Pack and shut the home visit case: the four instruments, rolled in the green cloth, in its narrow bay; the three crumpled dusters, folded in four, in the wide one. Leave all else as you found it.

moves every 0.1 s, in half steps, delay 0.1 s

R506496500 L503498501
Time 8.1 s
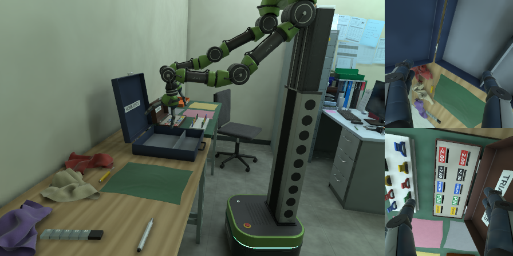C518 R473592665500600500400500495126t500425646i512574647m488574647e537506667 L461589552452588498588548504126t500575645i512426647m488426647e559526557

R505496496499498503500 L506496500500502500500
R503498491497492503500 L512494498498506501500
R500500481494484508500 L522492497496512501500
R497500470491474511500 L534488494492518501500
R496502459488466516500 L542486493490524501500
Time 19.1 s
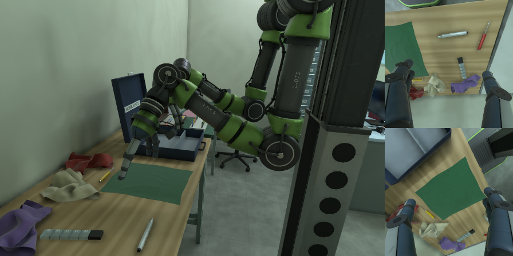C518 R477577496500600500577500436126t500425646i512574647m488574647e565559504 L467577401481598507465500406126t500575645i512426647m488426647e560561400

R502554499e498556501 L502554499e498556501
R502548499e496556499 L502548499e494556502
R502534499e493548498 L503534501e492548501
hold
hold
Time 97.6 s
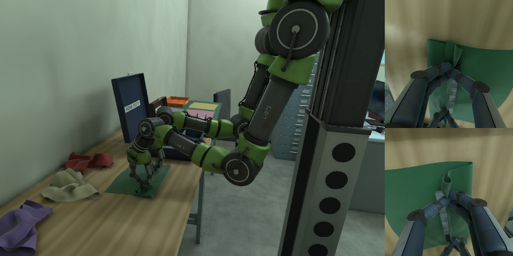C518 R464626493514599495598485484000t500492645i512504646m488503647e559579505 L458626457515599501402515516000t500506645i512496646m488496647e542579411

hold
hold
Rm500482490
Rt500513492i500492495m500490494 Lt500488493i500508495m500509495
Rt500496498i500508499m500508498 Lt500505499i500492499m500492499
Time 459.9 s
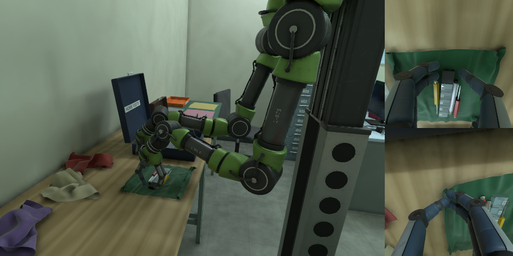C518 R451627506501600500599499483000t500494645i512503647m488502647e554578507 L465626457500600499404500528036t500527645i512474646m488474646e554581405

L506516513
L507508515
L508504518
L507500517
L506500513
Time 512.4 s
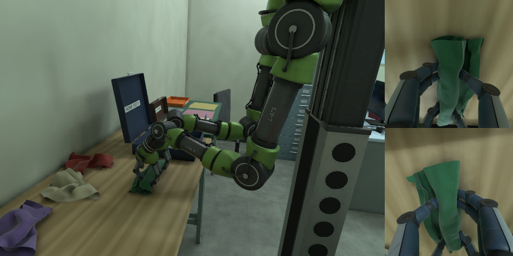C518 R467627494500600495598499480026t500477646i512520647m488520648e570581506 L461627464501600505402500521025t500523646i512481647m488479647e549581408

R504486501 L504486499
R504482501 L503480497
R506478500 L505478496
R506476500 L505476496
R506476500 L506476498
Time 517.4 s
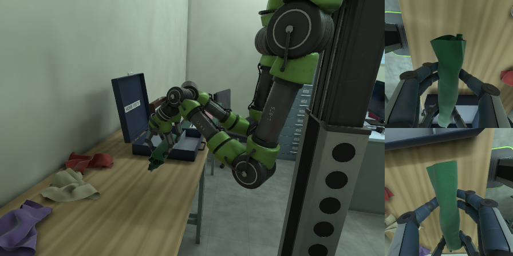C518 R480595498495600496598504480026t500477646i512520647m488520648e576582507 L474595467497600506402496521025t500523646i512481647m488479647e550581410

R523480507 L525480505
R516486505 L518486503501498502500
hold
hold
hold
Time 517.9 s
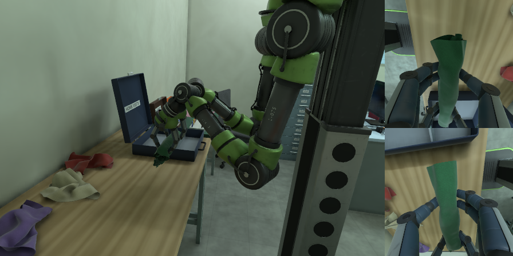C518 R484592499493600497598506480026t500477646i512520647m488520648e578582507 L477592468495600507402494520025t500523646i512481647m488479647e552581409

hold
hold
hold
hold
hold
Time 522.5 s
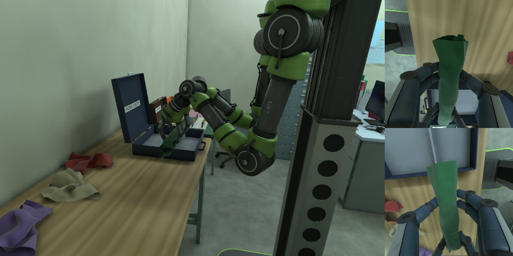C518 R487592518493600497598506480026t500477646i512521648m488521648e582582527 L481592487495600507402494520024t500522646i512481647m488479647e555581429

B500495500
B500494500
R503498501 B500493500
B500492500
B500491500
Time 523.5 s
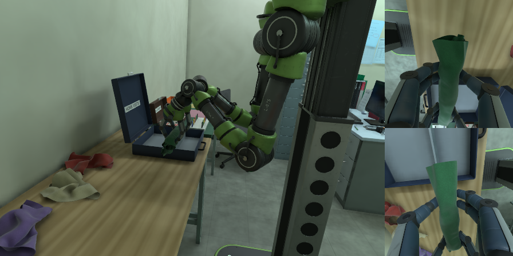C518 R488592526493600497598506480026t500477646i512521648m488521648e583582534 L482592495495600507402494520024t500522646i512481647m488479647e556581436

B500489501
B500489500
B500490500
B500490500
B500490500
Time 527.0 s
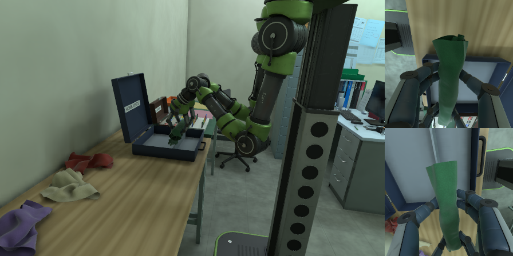C518 R493592554493600497598506480026t500477646i512521648m488521648e587582562 L487592523495600506402494520024t500522646i512481647m488479647e561581464

B500495500
B500497500
B500498500
hold
B500499500
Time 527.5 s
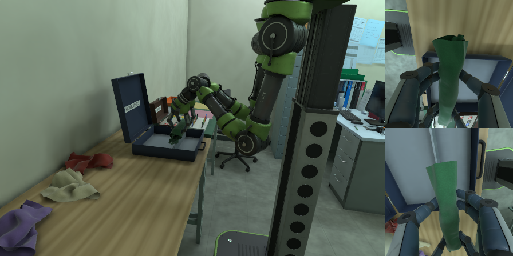C518 R493592556493600497598506480026t500477646i512521648m488521648e588582564 L487592525495600507402494520024t500522646i512481647m488479647e561581466

B500498500
B500497500
B500495500
R503498501 B500494500
B500493500
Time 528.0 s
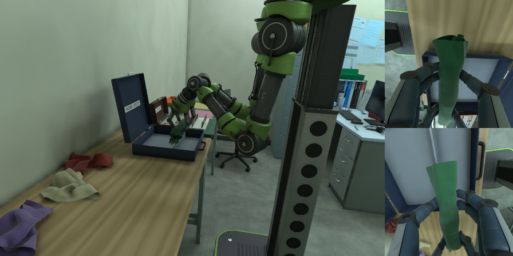C518 R493592557493600497598506480026t500477646i512521648m488521648e588582565 L487592526495600507402494520024t500522646i512481647m488479647e562581467

B500492500
B500491500
B500490500
B500490500
B500489500
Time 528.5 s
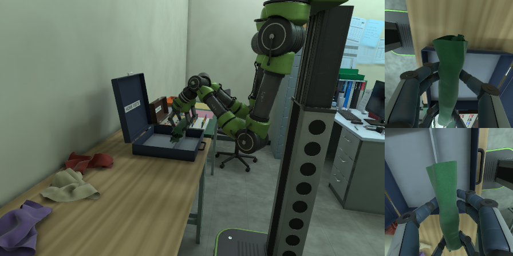C518 R494592561493600497598506480026t500477646i512521648m488520648e589582570 L488592530495600507402494520024t500522646i512481647m488479647e562581471

B500489500
B500489501
B500489501
B500489500
B500489500
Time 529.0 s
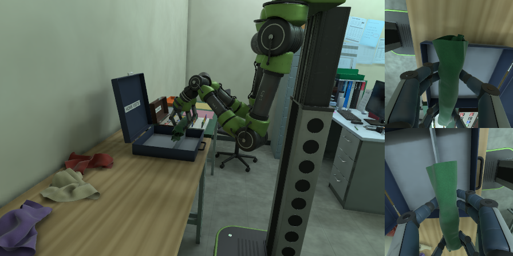C518 R495592567493600497598506480026t500477646i512521648m488520648e590582576 L489592536495600507402494520024t500522646i512481647m488479647e563581478

B500490500
B500490500
B500491500
B500492500
B500494500
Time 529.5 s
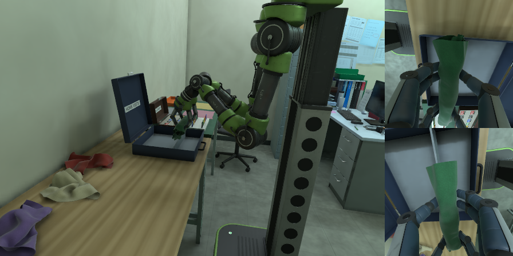C518 R496592572493600497598506481026t500477646i512521648m488520647e590582580 L490592541495600507402494520024t500522646i512481647m488479647e564581482

B500494500
B500495500
hold
B500499500
B500497500
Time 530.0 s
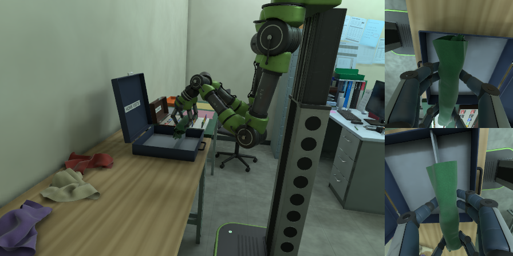C518 R496592574493600497598506480026t500477646i512521648m488520647e591582583 L490592543495600506402494520024t500522646i512481647m488479647e565581485

B500490500
B500483500
L504498505499500503500 B500483500
hold
hold
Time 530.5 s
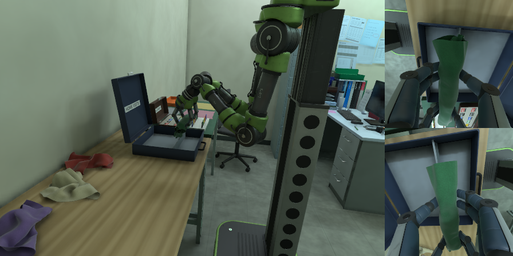C518 R497592580493600497598506480026t500477646i512521648m488520647e592582588 L491592549495600506402494520024t500522646i512481647m488479647e565581490

hold
hold
L501498496
hold
hold
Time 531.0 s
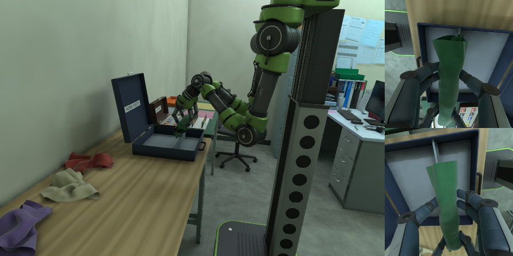C518 R497592579493600497598506481026t500477646i512521648m488520647e592582588 L491592548494600507402493520024t500522646i512481647m488479647e566581490

hold
hold
hold
hold
hold
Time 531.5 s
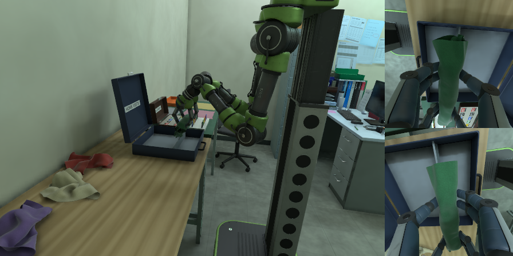C518 R497592580493600497598506480026t500477646i512521648m488520647e592582589 L491592549494600506402493520024t500522646i512481647m488479647e566581490

hold
hold
hold
hold
hold
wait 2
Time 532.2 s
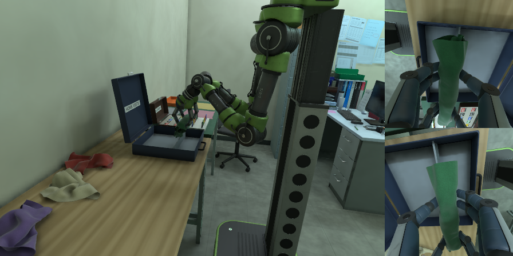C518 R497592580493600497598506480026t500477646i512521648m488520647e592582589 L491592549494600506402493520024t500522646i512481647m488479647e566581490

hold
hold
hold
hold
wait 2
R508500499 L508500499
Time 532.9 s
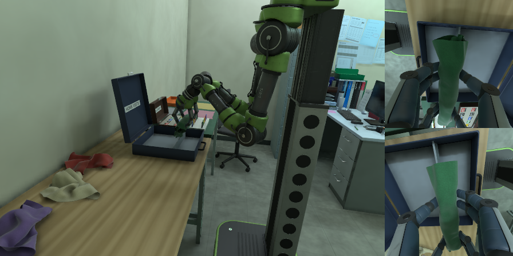C518 R497592580493600497598506480026t500477646i512521648m488520647e592582589 L491592549494600506402493520024t500522646i512481647m488479647e566581490

R516500499 L516500499
R530502501501500502500 L529502499501500502500
R542504501 L544504501
R557506501 L557506501501500504500
R568508502501500504500 L567508500
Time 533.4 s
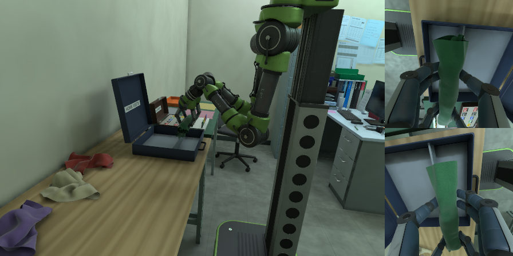C518 R502593580492600497598507481026t500477646i512521648m488520647e596582589 L496593549494600507402493520024t500522646i512481647m488479647e568581488

R573510500 L571510500501500504500
R574510502501500504500 L573510500
R573514500 L573514500
R571518498501502502500 L571518498501500502500
R566524496 L566524496
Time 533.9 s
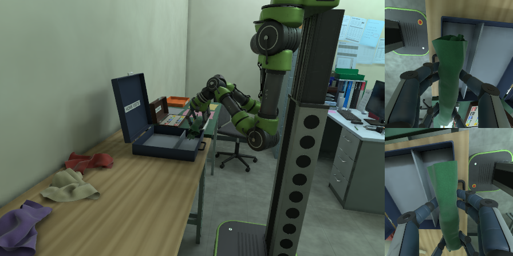C518 R516595580490599497598509481026t500477646i512521648m488520647e612580592 L510595549492599507402490520024t500522646i512481647m488479647e576582481

R561530493 L561530493
R551534494500500500500 L550536492
R538538494499500498500 L538538494499500498500
R522540497499500496500 L522540497499500496500
R508538499 L508538498498500494500
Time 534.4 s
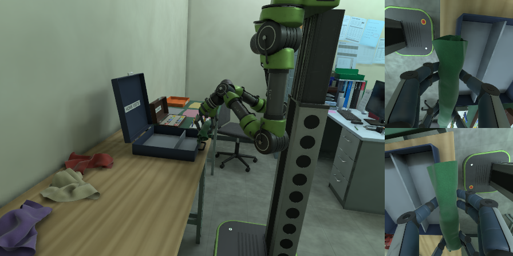C518 R527603579490599497598509480026t500477646i512521648m488521647e628575598 L521603548492599507402490520024t500522646i512481647m488479647e581581471

R496534499499500496500 L496534499
R488526502499500496500 L487526500499498496500
R478516503499500496500 L480518502499498496500
R472508505499500496500 L474508504
R468502506 L468502504499500498500
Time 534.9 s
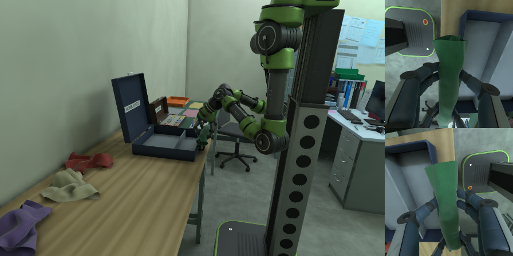C518 R525608579493600496598506481026t500477646i512521648m488521647e628576597 L519608548495600506402494519024t500522646i512481647m488479647e581582472

R466500506 L466500505
R466500506501500497500 L466500505499500498500
R466500505 L466500505499500498500
R466500505501500496500 L466500505
R468500504 L468500504499500498500
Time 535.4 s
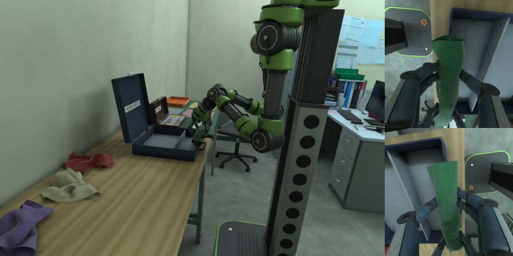C518 R517608581495600496598504481026t500477646i512521648m488520647e618579593 L511608550497600506402496520024t500522646i512481647m488479647e578582477

R472504505 L471504503499500498500
R478508505499502498500 L476508503
R484514503499502496500 L484514503499500496500
R490516501 L490516501
R494518500499500496500 L494518500499500496500
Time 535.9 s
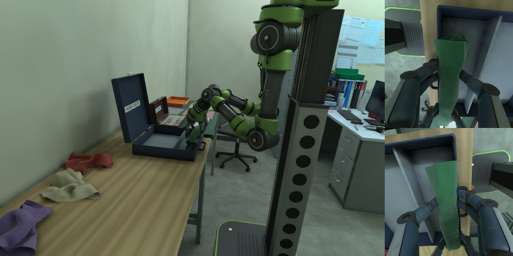C518 R512610581497600496598502480026t500477646i512521648m488520647e613580592 L506610551499600505402498520024t500522646i512481647m488479647e576582480

R496516499 L496518499
R498512501499500498500 L498512501501500497500
R500508500 L500508500
R500504500
hold
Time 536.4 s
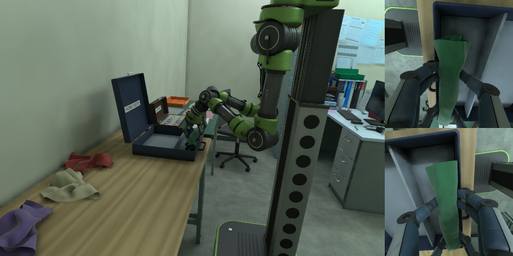C518 R511613582499600495598500480026t500477646i512521648m488520647e612580591 L505613551501600505402500520024t500522646i512481647m488479647e575582481

R502500499
hold
hold
hold
hold
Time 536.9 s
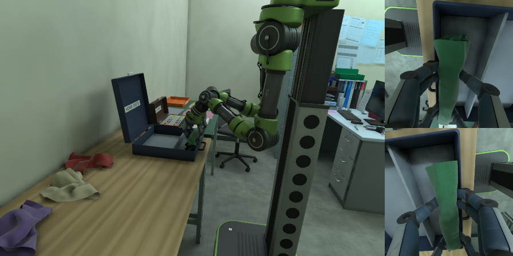C518 R511613582499600495598500480026t500477646i512521648m488520647e612580591 L505613551501600505402500520024t500522646i512481647m488479647e576582481

hold
hold
hold
hold
R502498499501500497500
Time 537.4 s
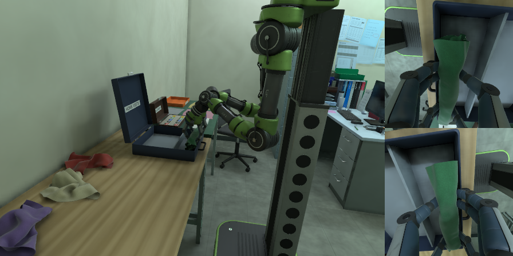C518 R511613582499600495598500480026t500477646i512521648m488520647e612580591 L505613551501600505402500520024t500522646i512481647m488479647e576582481

hold
hold
R502498499500500500500
hold
R502498499
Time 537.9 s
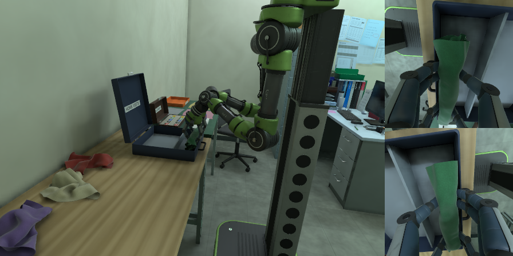C518 R511613582500600496598499481026t500477646i512521648m488520647e611581591 L505613551501600505402500520024t500522646i512481647m488479647e576582481

hold
hold
hold
hold
hold
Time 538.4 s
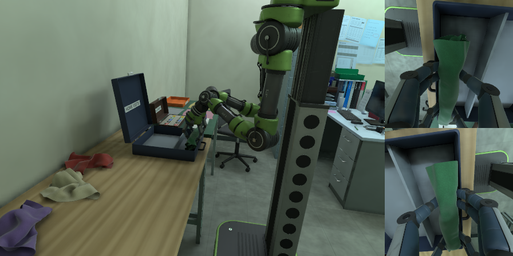C518 R511613582500600495598500481026t500477646i512521648m488520647e611581591 L505613551501600505402500520024t500522646i512481647m488479647e576582481

hold
hold
hold
hold
hold
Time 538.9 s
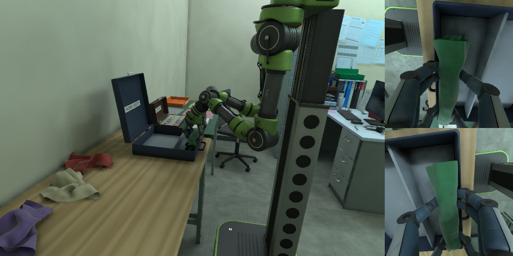C518 R511613582500600495598500481026t500477646i512521648m488520647e611581591 L505613551501600505402500520024t500522646i512481647m488479647e576582481

hold
hold
hold
hold
hold
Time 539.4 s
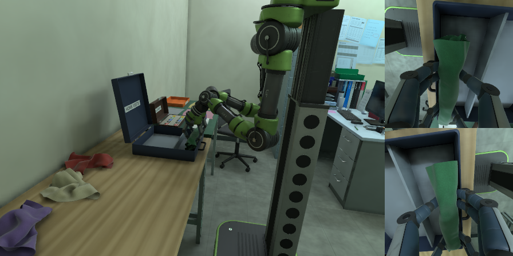C518 R511613582500600495598500481026t500477646i512521648m488520647e611581591 L505613551501600505402500520024t500522646i512481647m488479647e576582481

hold
hold
hold
hold
hold
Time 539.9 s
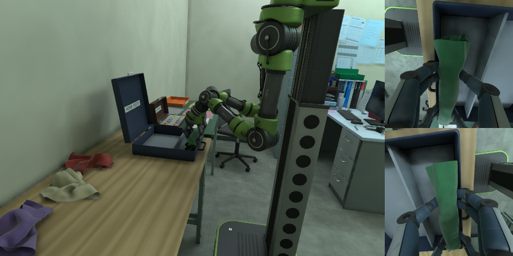C518 R511613582500600495598500481026t500477646i512521648m488520647e611581591 L505613551501600505402500520024t500522646i512481647m488479647e576582481

hold
hold
hold
hold
hold
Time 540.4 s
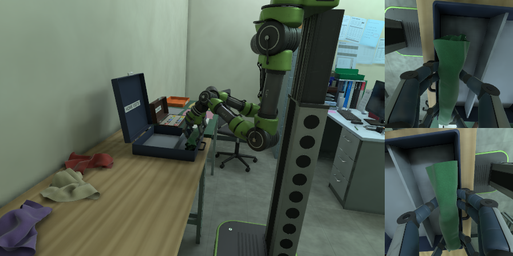C518 R511613582500600495598500481026t500477646i512521648m488520647e611581591 L505613551501600505402500520024t500522646i512481647m488479647e576582481

hold
hold
hold
hold
hold
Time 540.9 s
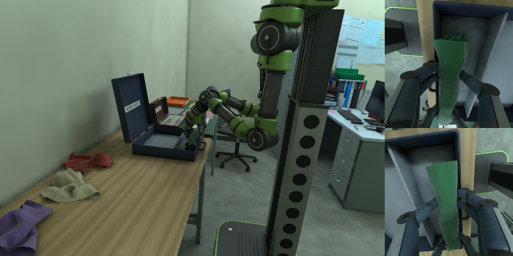C518 R511613582500600495598500481026t500477646i512521648m488520647e611581591 L505613551501600505402500520024t500522646i512481647m488479647e576582481

hold
hold
hold
hold
hold
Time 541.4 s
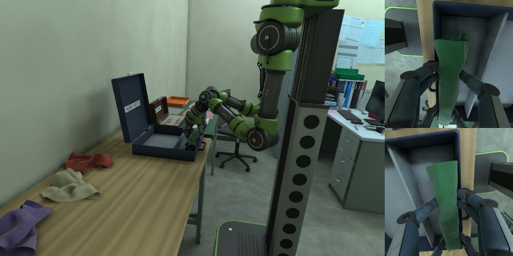C518 R511613582500600495598500481026t500477646i512521648m488520647e611581591 L505613551501600505402500520024t500522646i512481647m488479647e576582481

hold
hold
hold
hold
hold
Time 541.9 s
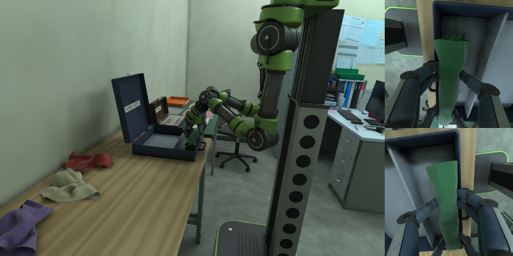C518 R511613582500600495598500481026t500477646i512521648m488520647e611581591 L505613551501600505402500520024t500522646i512481647m488479647e576582481

hold
hold
R497504499 L497504499
R492508501 L492508501
R484514503501502502500 L484514501
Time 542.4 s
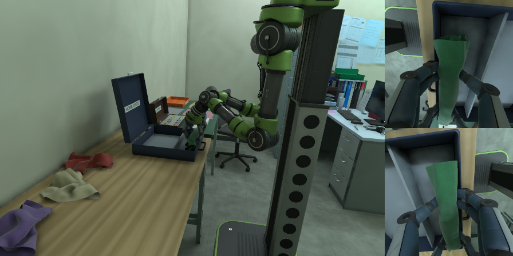C518 R511614582500600495598500481026t500477646i512521648m488520647e611581591 L505614551501600505402500520024t500522646i512481647m488479647e576582481

R478518505501502504500 L478518503499500504500
R474520504502500508500 L474520504501500508500
R472520505502500512500 L474520504502500512500
R472518505503500516500 L471516503503498516500
R470514505504500520500 L471514503504498520500
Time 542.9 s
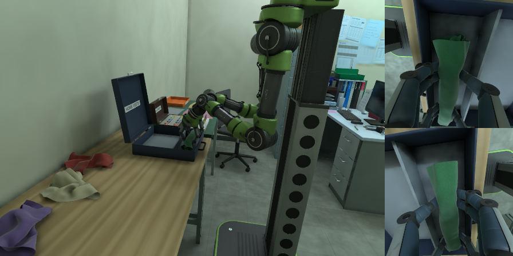C518 R506618582495600496598504481026t500477646i512521648m488520647e610581591 L500618552497600506402496520024t500522646i512481647m488480647e575582482

R470510503505500523500 L470510503505500523500
R472506505505500523500 L472508505505500523500
R480506502504500518500 L480506502504500520500
R490508501502500512500 L490508501
R498510501 L498510501
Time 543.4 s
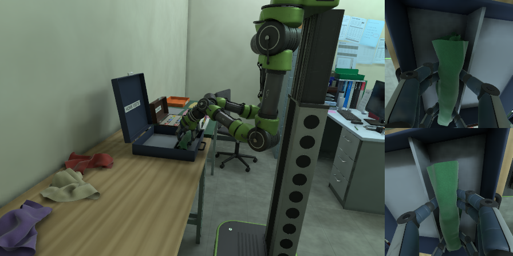C518 R500620583481598499597518481026t500477646i512521648m488520647e612580591 L494620553483598509404481519024t500522646i512481647m488479647e576582480

R504510499501500502500 L502510499500500500500
R506510498499502498500 L506510498
R506510498 L506510498499500498500
R506510498499500496500 L506510498499500498500
hold
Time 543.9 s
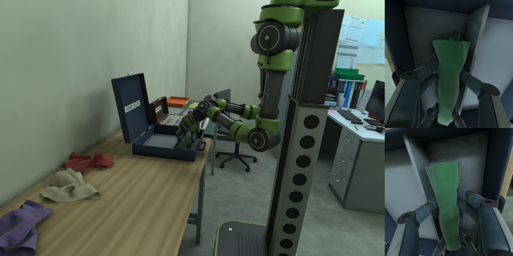C518 R500622583481598499596518481026t500477646i512521648m488520647e613580591 L494622553483598509404481520024t500522646i512481647m488479647e577582480

R504504499 L504504499
hold
R502500499
hold
hold
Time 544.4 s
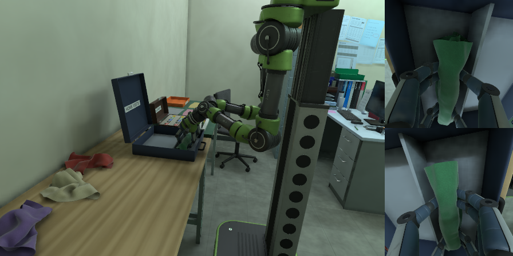C518 R501623583482598498597517481026t500477646i512521648m488520647e613580591 L494623553483598509404482520024t500522646i512481647m488479647e577582479

hold
hold
hold
hold
hold
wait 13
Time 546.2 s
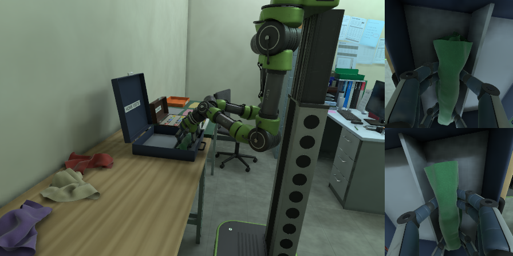C518 R501623583482598498597517481026t500477646i512521648m488520647e613580591 L494623553484598509404482520024t500522646i512481647m488480647e577582479

hold
hold
hold
hold
hold
hold
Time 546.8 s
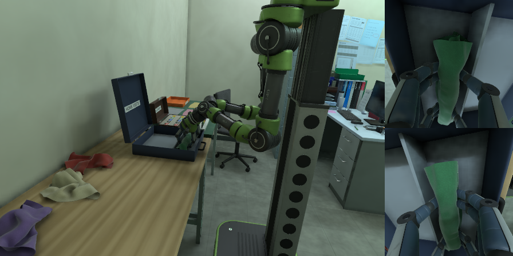C518 R501623583482598498597517481026t500477646i512521648m488520647e613580591 L494623553483598509404482520024t500522646i512481647m488480647e577582479

hold
hold
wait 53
R502500499 L502500499
R502502499 L502502499
R502504499 L504504499
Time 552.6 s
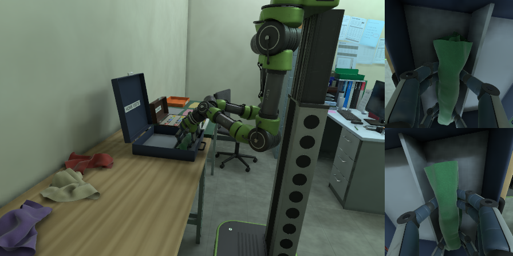C518 R501623583482598498597517481026t500477646i512521648m488520647e613580591 L494623553483598509404482520024t500522646i512481647m488480647e577582479

R504506499 L504506499
R504506499 L504506499
R504506499 L504506499
R504506499 L504506499
R502506499 L502506499
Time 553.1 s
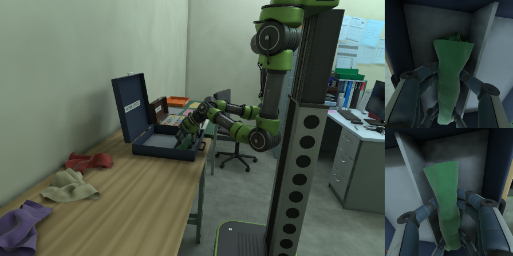C518 R501624583482598498597517481026t500477646i512521648m488520647e613580591 L495624552483598509404482520024t500522646i512481647m488480647e577582479

R502506499 L502506499
hold
R502500499501502502500
hold
hold
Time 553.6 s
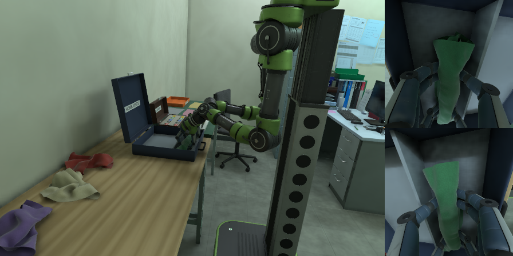C518 R501626583482598499597517481026t500477646i512521648m488520647e613580591 L495626552483598509404482520024t500522646i512481647m488480647e577582479

hold
R502500499
hold
hold
hold
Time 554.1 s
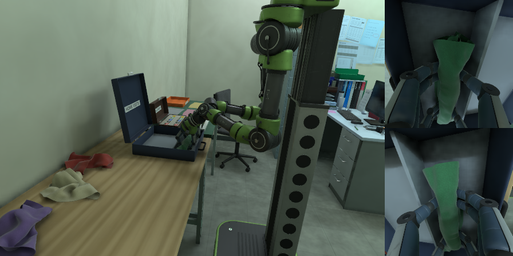C518 R501626583482598499596518481026t500477646i512521648m488520647e614580591 L495626552483598509404482520024t500522646i512481647m488480647e577582479

hold
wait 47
R502500499 L502500499
R502502499499500498500
L502502499499500498500
R502502499 L502504499
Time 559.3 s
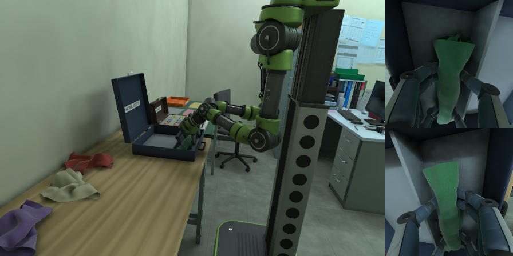C518 R501626583482598499597518481026t500477646i512521648m488520647e614580591 L495626552484598509404482520024t500522646i512481647m488480647e577582479

R502504499499500498500
R500506500 L502504499
R502498499500500500500 L502498499
hold
hold
